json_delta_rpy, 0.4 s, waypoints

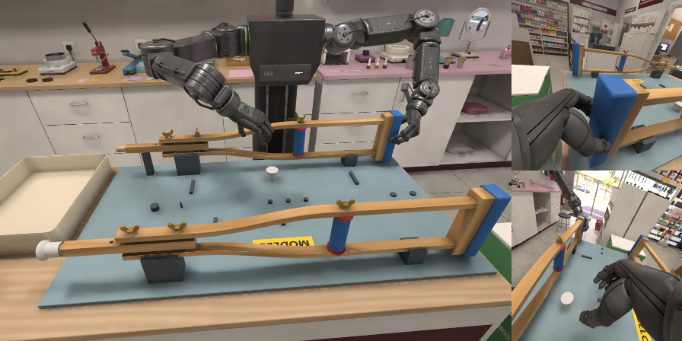R 507 -137 203, -36 10 -93, 26 97 0, 50, tips 13 8 104, 18 71 105, 3 71 105, -10 71 102, -22 69 93. L 391 327 116, 0 -76 -65, -100 -2 2, 39, tips 9 -10 104, 20 -62 105, 4 -62 106, -8 -36 47, -18 -35 43. Base. Camera 1205 -185 551, -83 6 -55, 8 100 -1

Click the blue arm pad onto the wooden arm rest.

{"right": {"position": {"x": 0.4, "y": -3.2, "z": -0.7}, "rotation": {"roll": 0.1, "pitch": 0.0, "yaw": 0.0}, "thumb": {"thumb_x": 0.0, "thumb_y": 0.2, "thumb_z": 0.0}, "index": {"index_x": 0.0, "index_y": 0.1, "index_z": 0.0}, "middle": {"middle_x": 0.0, "middle_y": 0.2, "middle_z": 0.0}, "ring": {"ring_x": 0.0, "ring_y": -0.2, "ring_z": 0.0}, "little": {"little_x": -0.7, "little_y": 3.2, "little_z": -1.2}}, "left": {"position": {"x": -0.7, "y": -13.8, "z": -1.2}, "rotation": {"roll": -0.5, "pitch": -0.1, "yaw": -0.5}, "grip": 0.31, "thumb": {"thumb_x": 6.6, "thumb_y": -39.0, "thumb_z": -12.2}, "index": {"index_x": -1.8, "index_y": 17.4, "index_z": -4.5}, "middle": {"middle_x": 1.2, "middle_y": 19.4, "middle_z": -7.2}, "ring": {"ring_x": -0.6, "ring_y": 0.3, "ring_z": 0.5}, "little": {"little_x": 0.3, "little_y": -0.1, "little_z": 0.0}}, "base": {"forward": 0.0, "left": -0.2, "turn_left": 0.0}}
